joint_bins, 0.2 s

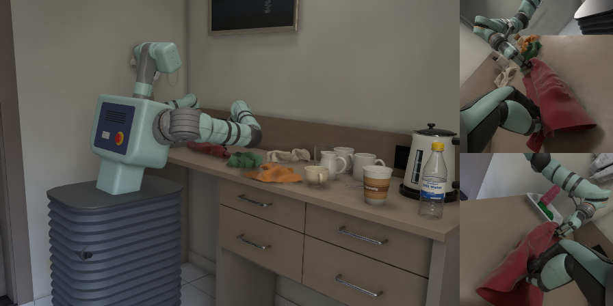R joints 87 26 -47 74 111 -86 -3, 572 64 889, 0 3 -100, 7 100 3, 0, tips 11 31 104, 18 40 105, 4 40 105. L joints 75 58 -37 66 140 -109 -31, 612 268 890, 0 0 -100, -3 100 0, 0, tips 12 -31 105, 18 -43 106, 3 -42 106. Torso joints 147. Base. Camera -797 -1386 1259, 68 70 -20, 72 -70 2

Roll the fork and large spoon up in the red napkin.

129 128 128 129 129 127 129 0 128 128 128 128 128 128 128 128 128 127 127 128 126 127 129 126 0 128 128 128 128 128 128 128 128 128 128 128 128 128
